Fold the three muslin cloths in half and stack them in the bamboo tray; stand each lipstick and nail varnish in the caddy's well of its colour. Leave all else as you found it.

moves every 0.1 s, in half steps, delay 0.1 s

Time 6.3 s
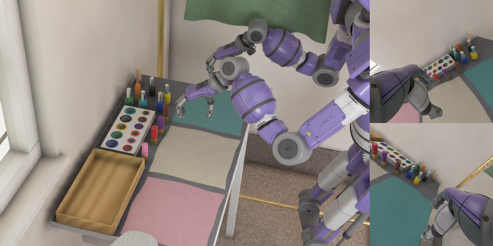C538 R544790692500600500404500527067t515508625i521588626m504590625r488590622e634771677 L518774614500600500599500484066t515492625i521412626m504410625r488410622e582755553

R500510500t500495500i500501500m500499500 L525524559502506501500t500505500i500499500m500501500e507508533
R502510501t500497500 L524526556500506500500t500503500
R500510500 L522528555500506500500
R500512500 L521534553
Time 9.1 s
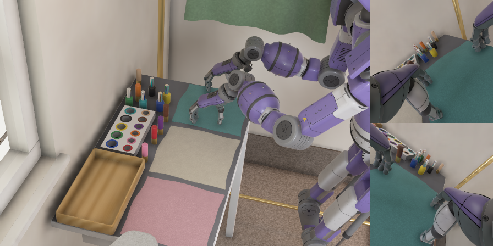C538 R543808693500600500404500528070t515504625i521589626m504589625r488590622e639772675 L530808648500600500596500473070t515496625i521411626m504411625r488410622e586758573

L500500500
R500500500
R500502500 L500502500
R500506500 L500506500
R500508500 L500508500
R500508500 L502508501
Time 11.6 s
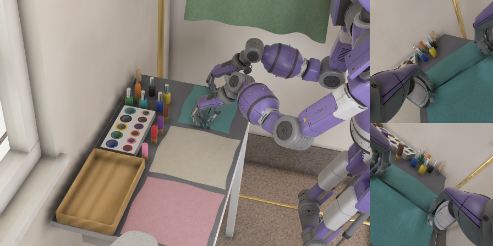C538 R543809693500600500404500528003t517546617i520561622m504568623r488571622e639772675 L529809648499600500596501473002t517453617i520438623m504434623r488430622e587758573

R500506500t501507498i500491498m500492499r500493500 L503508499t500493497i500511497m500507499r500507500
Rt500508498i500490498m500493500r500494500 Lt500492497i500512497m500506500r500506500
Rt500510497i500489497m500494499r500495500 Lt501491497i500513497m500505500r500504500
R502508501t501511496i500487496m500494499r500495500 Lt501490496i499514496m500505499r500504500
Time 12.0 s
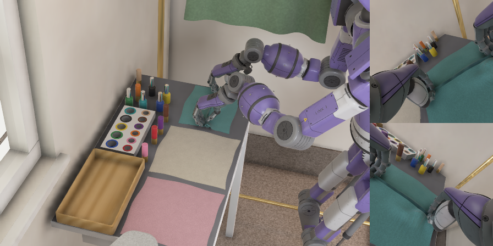C538 R543809693499600500404499528000t517547618i521560623m504560623r488563622e639772675 L529809648499600500596501473000t517453618i521439623m504441622r488438622e587758573

Rt501512495i499486495m501493498r500496500 Lt501489496i499515496m500505499r500504500
R502508501i499485495r500497500 Lt501488495i499516495m500505499
Rt500513495m500493498r500497500 Lt501487494m500505498r500503500
R502506501t501513494i499484495 L503510499t501486493i500517494m500506498
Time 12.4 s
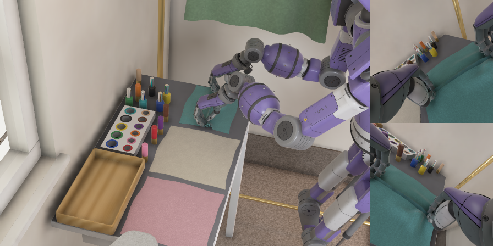C538 R543809693499600500404499528000t518547619i521560624m505558624r488557622e639772675 L529809648499600501596501473000t517453619i520440625m504444623r488443622e587758573

Rr500498500 Lt501485493r500502500
Rt501514493i499483494m501493497r500498500 L503508499
Rt501515493m501493497 L504508500i499517494m501505498r500502500
R502508501i499482493 Lt501484493i499518493
Rm500493497r500499500 Lm500506498
R502508501 Lm500506498r500501500
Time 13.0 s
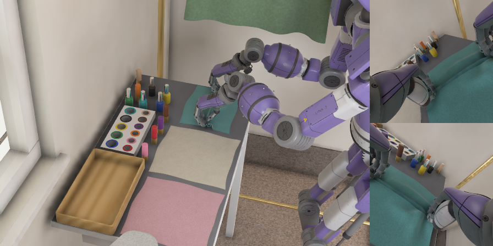C538 R543809693499600500404499528000t517547619i520560625m504556624r488554622e639772675 L529809648499600500596501473000t518453620i522440625m504445623r488446622e587758573

Rt501516492 Lt500484492i498519493
R501506503m501493497 L504508501m501506498r500501500
Rr500499500 Li498520493r500501500
hold
R503508503 Lt500483491m500506497r500501500
Lt499482491i497520492r500501500
L506508502m500506497
Lr500501500
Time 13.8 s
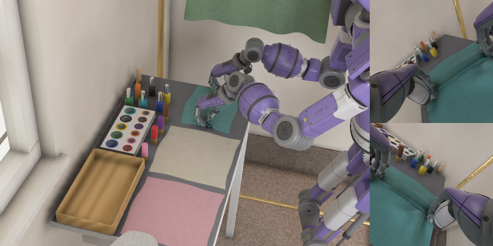C538 R543809692499600500404499527000t517547619i520560625m504556624r488553622e639772675 L529809648499600500596501473000t520453620i524440626m504448624r488449622e587758573

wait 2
R504500501 L504502501
R503494503 L504494501
R501484503 L504484501t499482491
R499472502m500493497 L502472501i496520492
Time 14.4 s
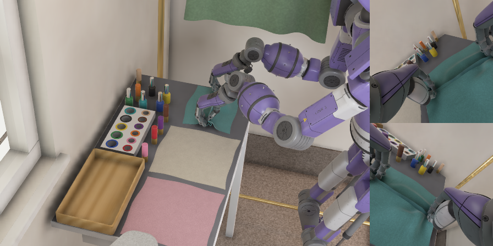C538 R543808693500600500404500528000t517547620i520560625m504556624r488553622e639772675 L530808648500600500596500473000t520453620i524441626m504448624r488449622e587758573

R500464500i500481493 L501466498t499481491
R500464500501500498500m500493497 L501466498499502497500m500506497r500501500
R500464500t502517492 L501464498t500481490i497521491
R500464500m501493497r500499500 L501464498i497522491
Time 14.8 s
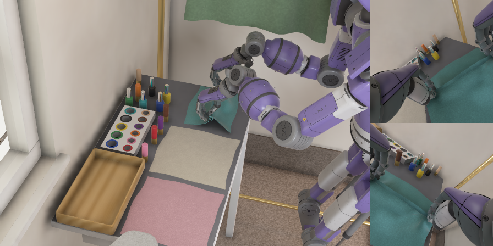C538 R543802693500600500404500528000t517547620i519559625m504555624r488553622e638772677 L530802648500600500596500472000t519452621i523440626m504448624r488449622e586757573

R501464498i501481492m501492496 L501464498500498500500m501506497
R501464498t502518491i501480492 L501464496
R501464496500498500500r500499500 L502464494t501481490
R500462496 L503464493
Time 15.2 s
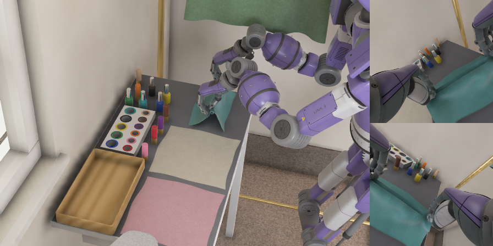C538 R543794692500600500404500528000t518547620i522559626m504554625r488552622e636771678 L530794648501600500596499473000t518452621i520440626m504448624r488450622e584756572

R500464494t501519491 L503464493e487490495
R500464494 L502464494500498500500e487488495
R500468494m500492496 L500468494
R502474494r500499500 L503474493
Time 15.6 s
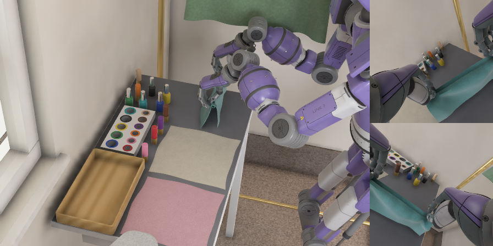C538 R543786691500600500404500527000t518547621i523558626m504554624r488551622e633770679 L531786646500600500596500473000t518452621i519440626m504448624r488450622e582755571

R501482496501498498500i497481492 L502482494
R499488497t501519490 L501488496
R499494497 L499494497
hold
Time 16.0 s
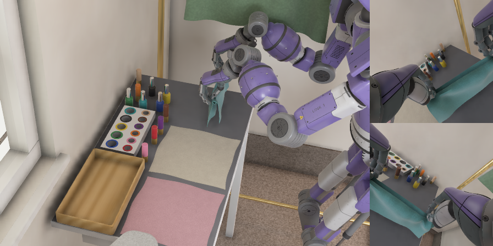C538 R543782690501600501403500526000t518548621i524558626m504553624r488550622e631770680 L531782645500600500596500473000t518452621i519440626m504448624r488450622e581754571

R502500501i496481492
L500500500
hold
hold
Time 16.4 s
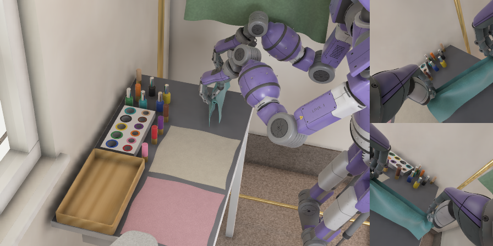C538 R543781690501600501403501526000t517548621i521558626m504553624r488550622e631770680 L531782645501600500596499473000t518452621i519440626m504448624r488450622e581754570

Rm501492497
R500500500
hold
Ri499480492m501492496r500499500
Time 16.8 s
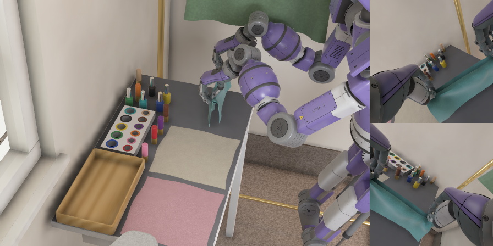C538 R543781690501600501403501526000t516547621i520558626m504553625r488550622e631770680 L531782645501600500596499473000t518452621i519440626m504448624r488450622e581754571

Rt502520490
hold
Ri501479491
Rm501491496
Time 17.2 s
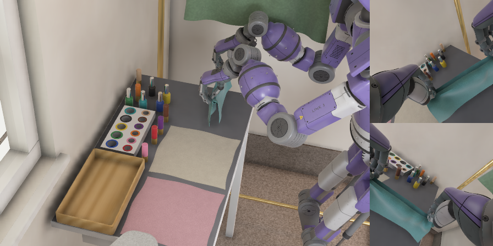C538 R543781690501600501403501526000t516548621i519558626m504553625r488549622e631770680 L531782645501600500596499473000t518452621i519440626m504448624r488450622e581754571

Rr500499500
Rt501520489i491485493
Ri491487494m501490495
Ri493485494
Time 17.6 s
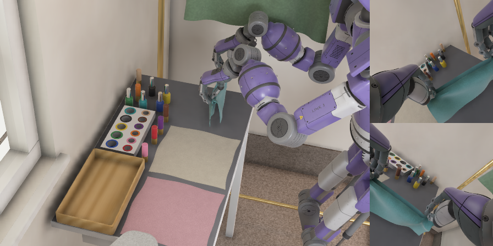C538 R543781690501600501403500526000t516549621i525554625m504554626r488548622e631770680 L531782645501600500596499473000t518452621i519440626m504448624r488450622e581754571

Rt503519490i497483492
Ri497482492
Rm501489494r500499500
Ri494489495m501490495
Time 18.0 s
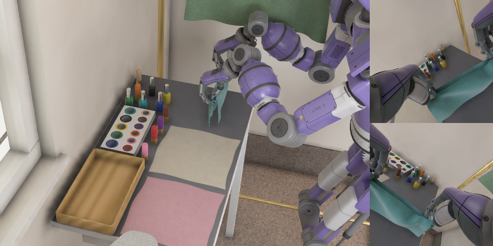C538 R543781690500600501403500526000t517553619i526547623m504553626r488548622e631770680 L531782645501600500596499473000t518452621i519440626m504448624r488450622e581754571

Ri494492496
Rt502513493i495490495
Ri497487493
Ri498487494
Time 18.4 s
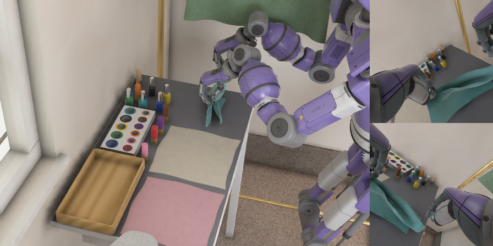C538 R543782690501600501403501526000t514556618i522549624m504550624r488547622e631770680 L531782645501600500596499473000t518452621i519440626m504448624r488450622e581754570

Ri496489494
Ri495492496
Ri497490495r500504500
Ri498489495
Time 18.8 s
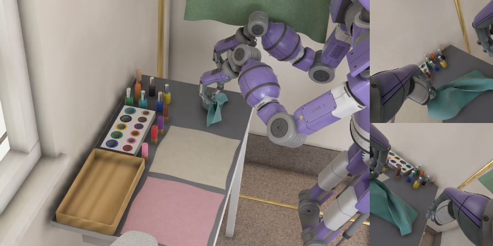C538 R543781690501600501403501526000t514557618i521548623m504550624r488547622e631770680 L531782645501600500596499473000t518452621i519440626m504448624r488450622e581754570

Rt504508495i499490496m500494497r500503500
Rt502500499i501495499m500497499
Rt502493502i502499501m501499500
Rt500487504i501504502m501501501
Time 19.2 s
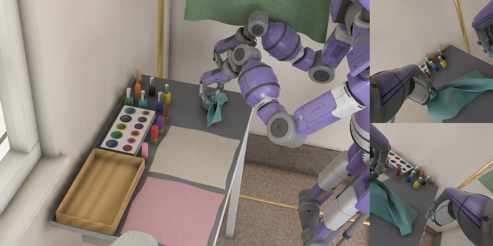C538 R543781690501600501403501526000t513557617i521547624m503549624r488551622e631770680 L531782645501600500596499473000t518452621i519440626m504448624r488450622e581754570

Ri501504501
Rt499489503m500502501
Rt498489503
Rt498489503i502504502
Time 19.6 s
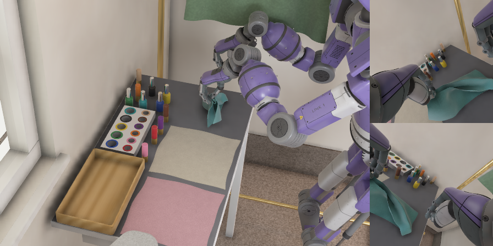C538 R543781690501600501403501526000t514554617i523548624m504549625r488551622e631770680 L531782645501600500596499473000t518452621i519440626m504448624r488450622e581754570

Ri502505502m499502501
R496506499t497487503i503508503m499506502r499503500
R491512496t497478504i502516504m498514503r500507500
R485520494499500502500t497472503i503522505m499519502r500517500
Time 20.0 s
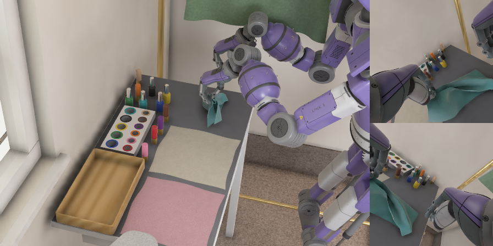C538 R543782690501600501403501526000t514552616i524549625m503549624r487552622e631770680 L531782645501600500596499473000t518452621i519440626m504448624r488450622e581754570

R482528491t498475504i500517503m500516501r500515500
R480534490i499510501m501510500r500511500
R478538490t501495502i499504499m501505499r500505500
R482540491t502499502i498502499
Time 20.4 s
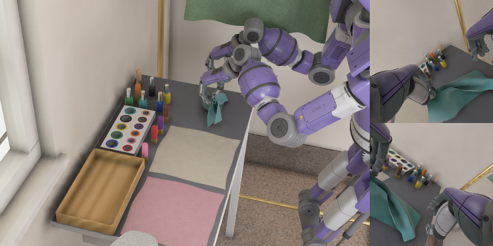C538 R539788688500600500403500526032t511523621i525571629m503569626r487569622e630770678 L531782645501600500596499473000t518452621i519440626m504448624r488450622e581754570

R486542492497500501500i498501499
R489546494i498500499m501500500
R491546495t501501501i499499498
R495540496t501501501i499499498
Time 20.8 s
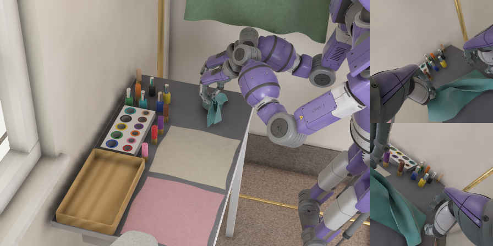C538 R536797687500600499403500526033t513523623i523571627m504570625r487570622e630771676 L531782645501600500596499473000t518452621i519440626m504448624r488450622e581754570

R497536497
R499528497t501501501i499500499
R499520497
R498510499
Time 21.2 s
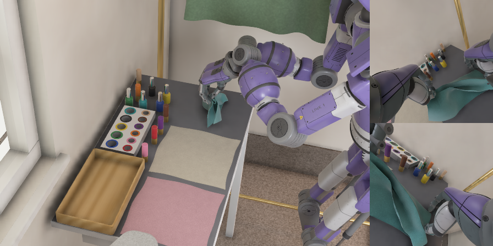C538 R535804686500600499403500526031t514524624i522570625m504570625r487570622e632772674 L531782645501600500596499473000t518452621i519440626m504448624r488450622e581754570

hold
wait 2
R500504500
R500510500e503498510
R500514500503500499500e505498510
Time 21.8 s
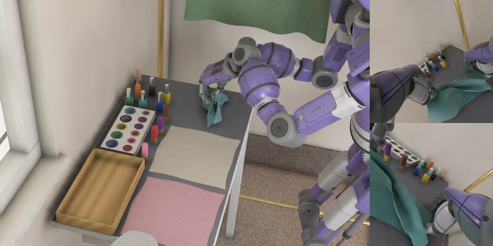C538 R535805686500600499403500526031t514524624i521570625m504570625r487570622e632772674 L531782645501600500596499473000t518452621i519440626m504448624r488450622e581754570

R500514500
hold
hold
hold
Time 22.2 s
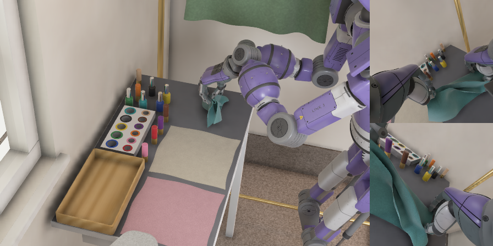C538 R535808686500600500403500526031t515524624i521570625m504570625r487570622e632771675 L531782645501600500596499473000t518452621i519440626m504448624r488450622e581754570

R500502500
R500504500
R500506500
R500506500
R500506500
